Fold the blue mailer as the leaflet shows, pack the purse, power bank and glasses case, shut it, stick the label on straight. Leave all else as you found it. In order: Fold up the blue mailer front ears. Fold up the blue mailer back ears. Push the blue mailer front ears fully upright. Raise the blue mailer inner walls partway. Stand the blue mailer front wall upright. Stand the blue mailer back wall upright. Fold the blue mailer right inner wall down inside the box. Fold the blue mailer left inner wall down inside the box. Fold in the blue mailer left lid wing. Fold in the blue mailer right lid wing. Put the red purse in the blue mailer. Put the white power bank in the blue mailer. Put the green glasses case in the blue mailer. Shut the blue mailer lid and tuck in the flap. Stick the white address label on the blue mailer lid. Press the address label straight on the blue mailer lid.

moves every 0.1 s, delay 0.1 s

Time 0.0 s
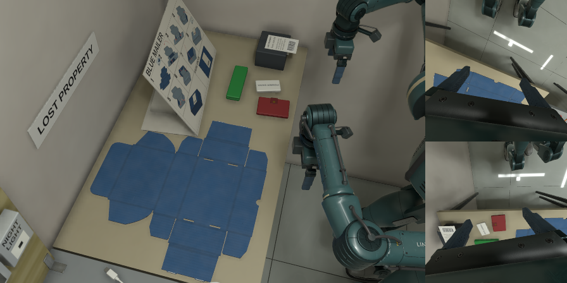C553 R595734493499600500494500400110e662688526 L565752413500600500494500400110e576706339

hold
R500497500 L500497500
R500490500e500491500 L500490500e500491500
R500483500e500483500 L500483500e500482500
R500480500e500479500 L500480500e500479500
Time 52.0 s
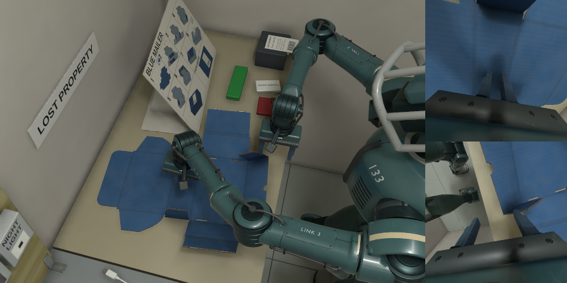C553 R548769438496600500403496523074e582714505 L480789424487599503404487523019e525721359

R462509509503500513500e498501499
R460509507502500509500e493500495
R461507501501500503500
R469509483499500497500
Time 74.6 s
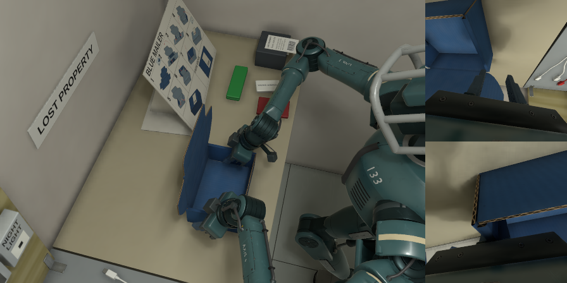C553 R514785445455589511474500403009e579728501 L496762381451581532446501416045e532706288

L484490494502518504500e512498485
L476492510503518504500e499497501
L471494522504517504500e489497514
L480498519503511502500e490502512
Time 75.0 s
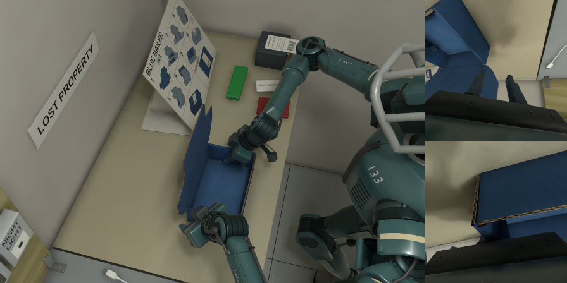C553 R514785445455589512474500403009e579727501 L487757378458576549424500435045e537705282

Le496501505
hold
hold
hold
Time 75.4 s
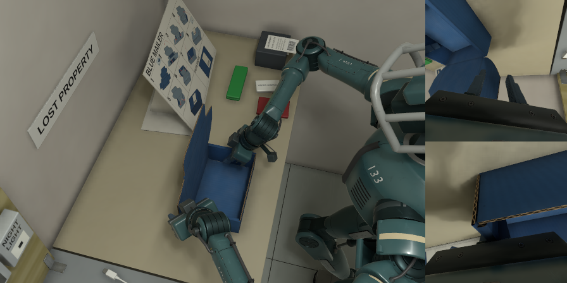C553 R514785445455589511474500403009e579727501 L482756383462574555418501443045e534705285

hold
hold
L501500499
hold
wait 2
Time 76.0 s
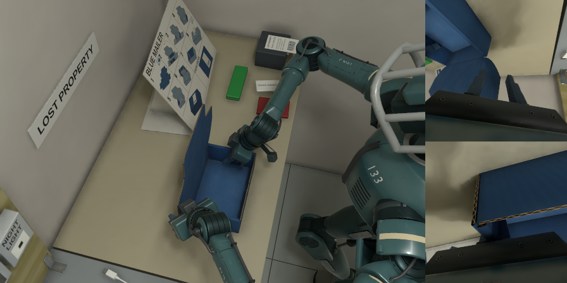C553 R514785445455589511474500403009e579727501 L483756383462574555418500443045e535705285

L506500505
L512500509500499500500
L514500508
L513500503
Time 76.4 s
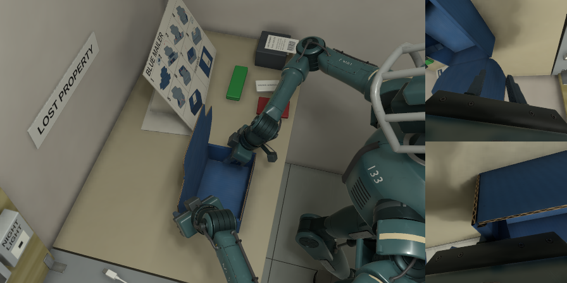C553 R514785445455589512474500403009e579727501 L486756385461574555419500442045e534705285

L517501501
L522502502
L528503508
L530504515
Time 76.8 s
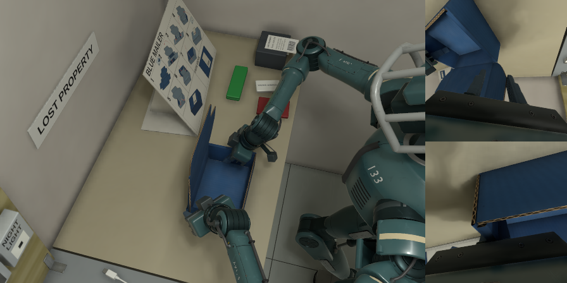C553 R514785445455589512474500403009e579727501 L493756385461574554419500441045e535706284

L526505523
L520505530e483499526
L510504536e480497533
L498503538
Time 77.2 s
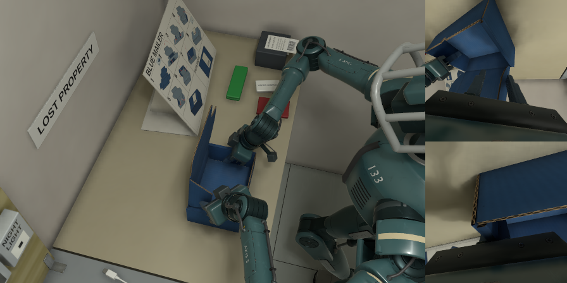C553 R514785445455589512474500403009e579727501 L503758395461574555419500442045e531706289

L485503532
L477501524
L474501515
L476500509
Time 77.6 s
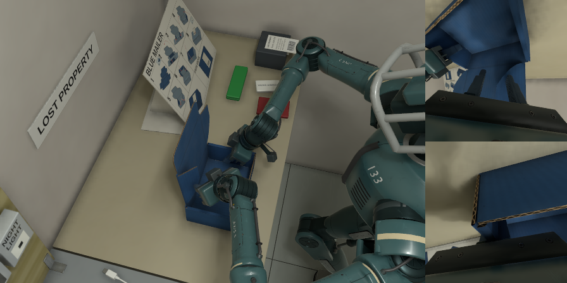C553 R514785445455589512473500404009e579727501 L496759407461574555419500442044e525706302

L484500504
hold
hold
hold
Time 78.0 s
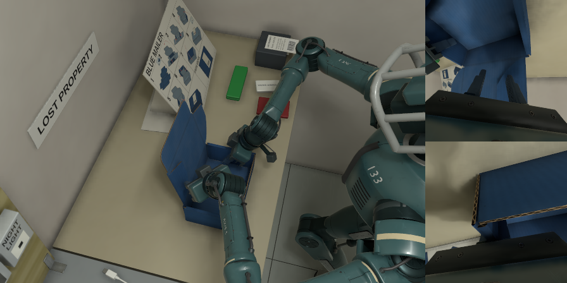C553 R514785445455589512473499404009e578727501 L491759409462574555418501442044e524706305

L517501490
L534502481499499500500e508498479
L536505475498495499500e509497479
R500502500500499500535 L528506475497491497500e507499485
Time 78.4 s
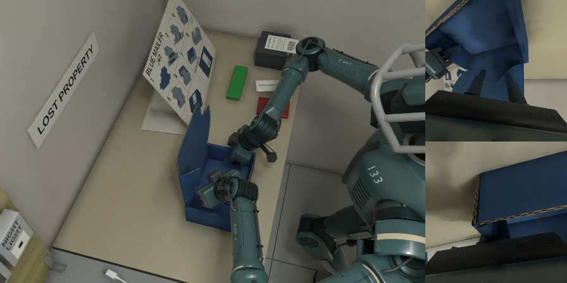C553 R514785445455589512474500404009e579727501 L500759404461575554419500441045e525706301

L520506476496486496500
L515506478495484496500
L509508482495483495500
R500497500501500501500 L504509486496483494500
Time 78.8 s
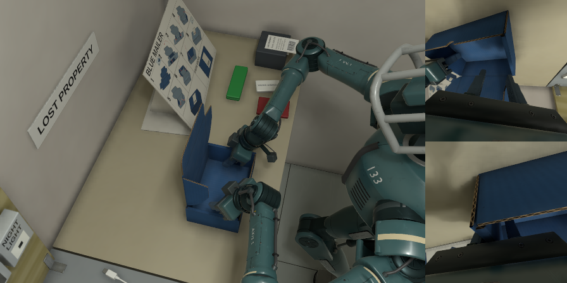C553 R514785445455589512474500403037e579728501 L508762394455579541433500426045e527706297

R501479500501501502500 L501510489496483493500
R503459499501501504500 L500510490496483493500
R504452502501499505500 L498511491496484494500
R504457506501497506500 L497514493497484495500
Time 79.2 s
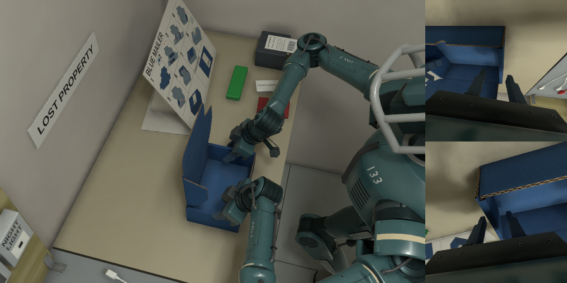C553 R515774445452587513473500404044e579724502 L508766389455586525453501412045e525706301

R501468514501492507500 L494525497498485496500e494509515
R499478521501487508500 L492534500499487498463e493515517
R498484526500484508500 L494525501499492499500e495513511
R497485526500483508500 L498511500e498506505
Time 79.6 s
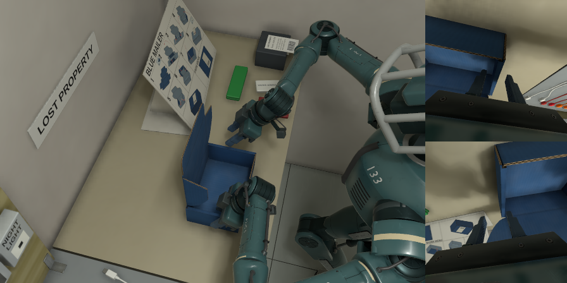C553 R515761452442581507487499401044e587718509 L506776388455588513472500404037e523710307

R494488523500483507500 L500503500e499502501
R488487518500484508500 L499500500e500499500
R474490507500486508500 L500502500
R464494496500488507500 L500504500
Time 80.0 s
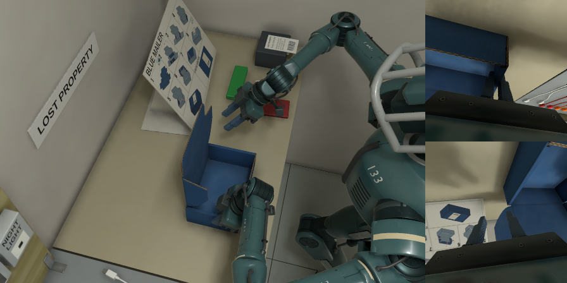C553 R511756461433573492511499401044e603716516 L505778388455589513473500404009e522712309

R472497493500492505500
L500505499500500500497
R499500500
hold
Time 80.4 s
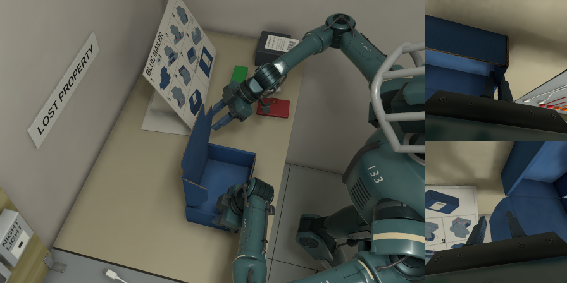C553 R502755459430569485520500402044e599716514 L505778389455588513473500404009e522712309

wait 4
R500501499
hold
hold
R500500500
hold
R499500499
R498500494
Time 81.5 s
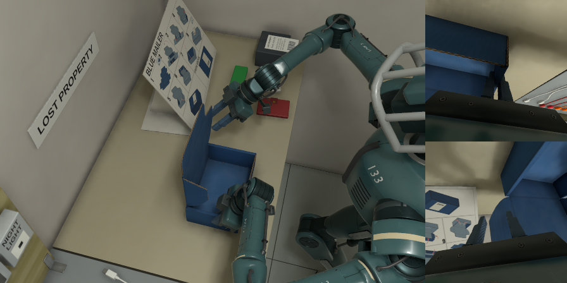C553 R503755459430569486520500402044e599717514 L505778389455588513473500404009e522712309

R497499490
R501499490
R507500491
R514502489
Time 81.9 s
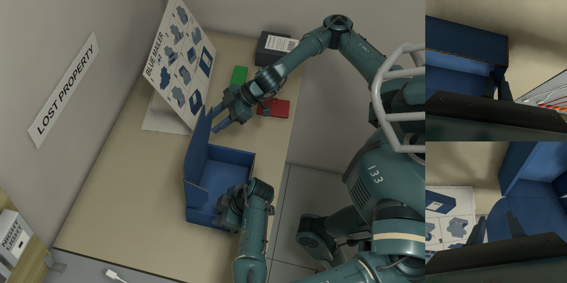C553 R503754456429569486520501402044e597717514 L505778388455588512474500403009e522712308

R518503486
R520504478
R518504469499498499500
R510504464
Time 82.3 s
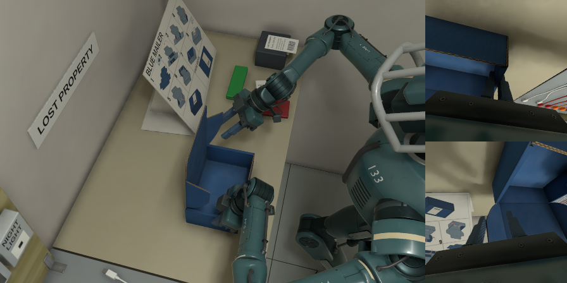C553 R510755449429569486519501402044e598717514 L505778388455588512474500403009e522712309

R501504464
R489504465
R479504469500500500500
R471503480
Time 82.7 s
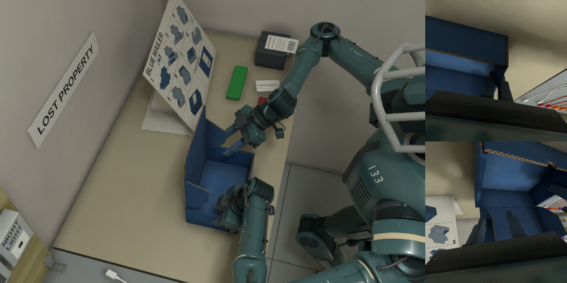C553 R509756435430570485520500402044e588720509 L505778388455588512474500403009e522712309

R468502491
R470501500
R475501504
R484501504
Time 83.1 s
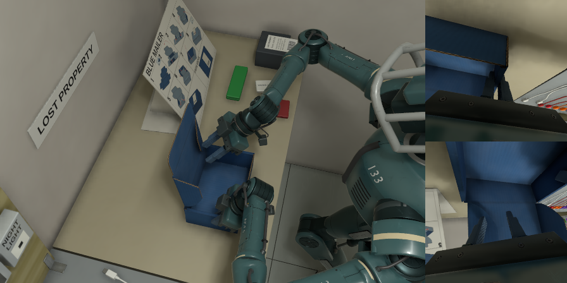C553 R498757431430570486520500402044e578721502 L505778388455588512474500403009e522712309

R496500503
R518500500
R537501500500501500500
R544504503501504498500
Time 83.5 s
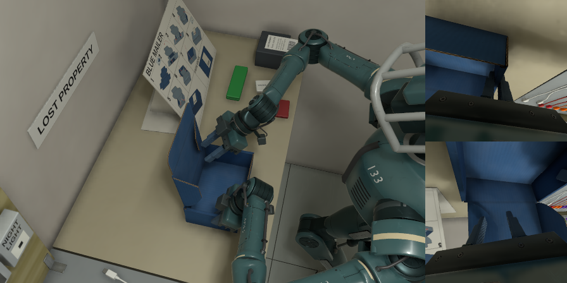C553 R499757432430570485520500402044e578721502 L505778388455588512474500403009e522712309

R543505507501508495500e512496509
R537505512501511492500
R532504516500513490500
R525501516500514490500
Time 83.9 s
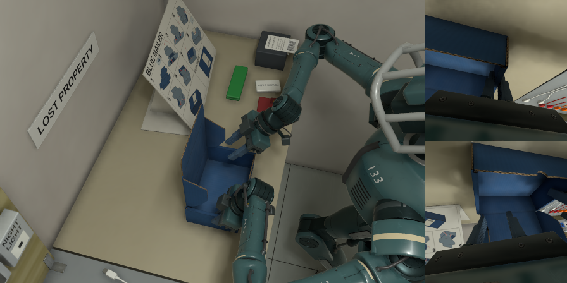C553 R516759436434575494508500400044e584720506 L505778389455588513473500404009e522712309

R520498515500515489500
R516497515499514489500
R515496515499514489500
R515496515499514489500
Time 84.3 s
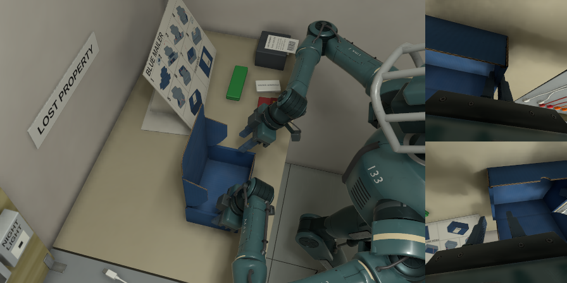C553 R525758442447584505488498401044e585717507 L505778389455588513473500404009e522712309

R514495512500513490500
R508497508500509494500
hold
R500501501
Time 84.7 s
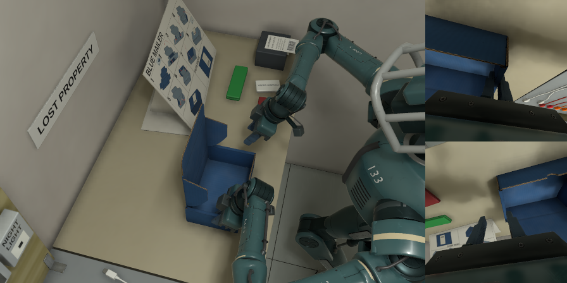C553 R529756446458590512472500404044e584715507 L505778389455588513473500404009e522712308

hold
L500505499500500500521
hold
hold
hold
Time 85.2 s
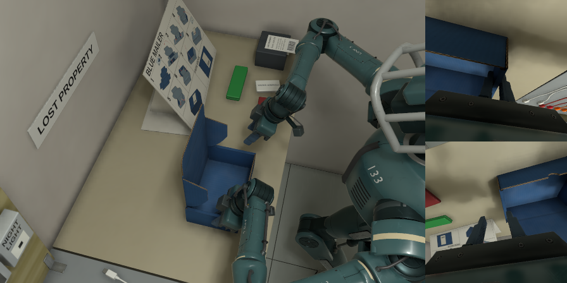C553 R529757446458590512472500404044e584715507 L505779388455588513473500404019e522713308

hold
hold
L501497500500500499500
L506482496502500495500
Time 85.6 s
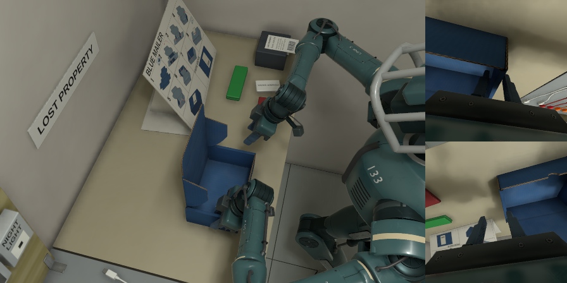C553 R529756446458590512472500404044e584715507 L505779388455588513473500404030e522713308

L511467490504500490500
L509468479502500489500
L504480468499500490470e515488469
L499493459496500492500e518492465
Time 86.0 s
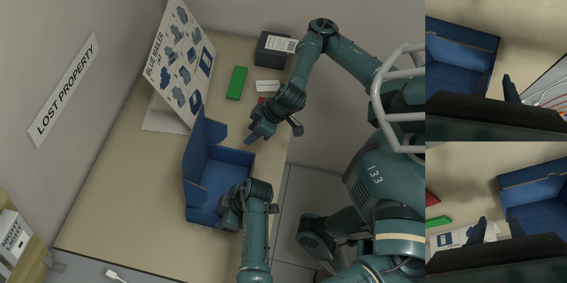C553 R529756446458590512472500404044e584715507 L509768382466593515474507404030e525708300

L496500452495500493500e521498465
L495504449494500493500e523500465
L494506450495500492500
L493509451495500492500
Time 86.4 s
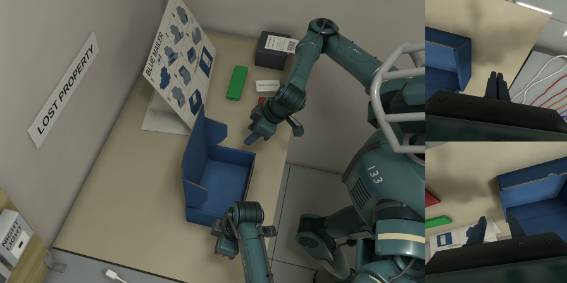C553 R529757446458590512472500404044e584715507 L507768362477597509474503403000e534706286

L493513452496500492500
L493516454497500492500
L492518454497500492500
L492519454497500492500
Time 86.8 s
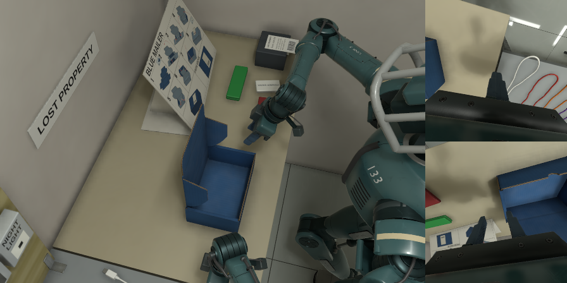C553 R529756446458590512472500404044e584715507 L504773342489599504474501403000e544709274

L492520455497500493500
L493525463498500494500
L496529473499500496500e504503495
L499525485499500498500
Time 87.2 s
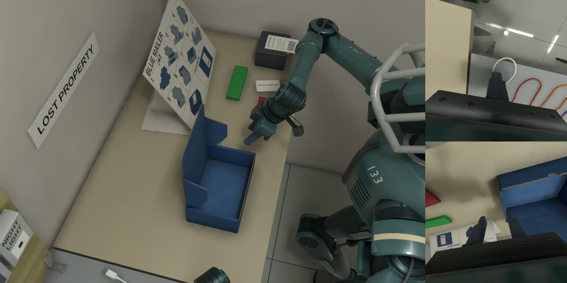C553 R529756446458590512472500404044e584715507 L501783324499600501474501403000e550712269

L500516497
L502509506
R501501503500500499500 L503504511
R508506517499499496500 L504501521500500500500
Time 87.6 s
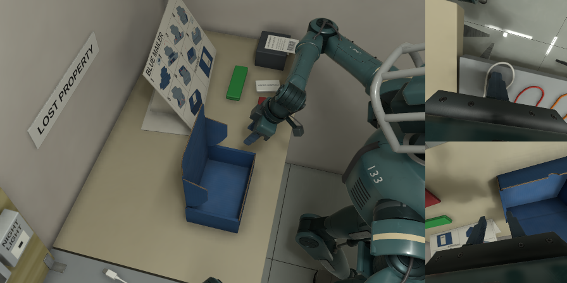C553 R529757446458590512472500404044e584715507 L502790323500600500474500403000e550713269

R516512533498498493540 L505500530
R521515541497498491540 L506500535
R522516542498498491540 L506500534
R521516542498498491540 L505500534
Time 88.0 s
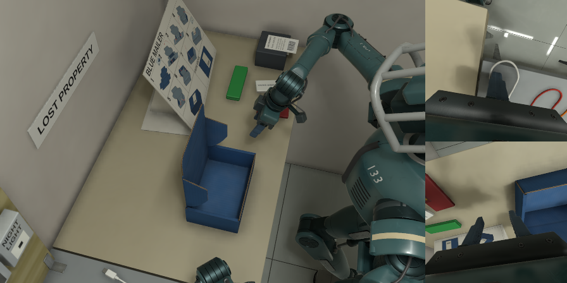C553 R536761460467594509475500403060e597716514 L504790336500600500474500403000e544714274

R521515542498498491536 L505497532
R521515542498498491500 L504479522501500502500e491491509
R521515542498498491500 L503460512501500504530e501483499
R521514541498498491500 L503451511502500508500
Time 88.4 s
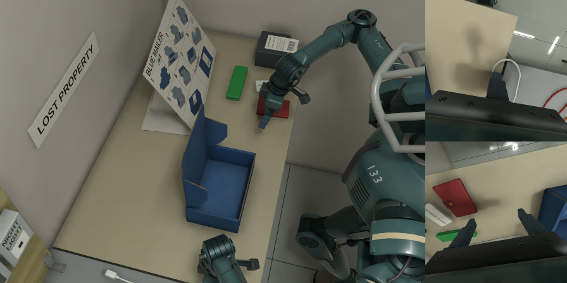C553 R545768478479598505478500402096e616716519 L505784347498600501474500403000e538713280

R520514542498498491500 L505451516503500510500
R520515542498498491500 L506451519503500511500
R519515538498498492500 L506454518502500510500
R513509524499498495500 L504471512501500506500
